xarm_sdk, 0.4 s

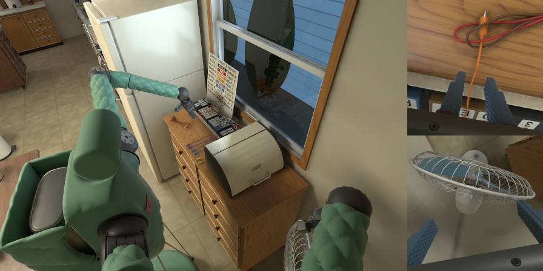R 621 -394 429, 0 0 -100, 0 100 0, 110. L 502 766 75, 20 4 -98, -21 98 0, 27. Base. Camera 280 -584 1142, 15 72 -68, 95 -29 -9
right.set_servo_cartesian([620.8, -394.5, 428.7, 179.9, -0.1, -180.0])
right.set_gripper_position(850)
left.set_servo_cartesian([501.9, 765.6, 75.0, -180.0, 12.0, -168.0])
left.set_gripper_position(209)
base.move(0.0, 0.0, 0.0)

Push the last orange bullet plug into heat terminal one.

right.set_servo_cartesian([621.7, -393.6, 428.6, 180.0, -0.1, -180.0])
left.set_servo_cartesian([501.3, 765.9, 43.3, -180.0, 12.3, -168.1])
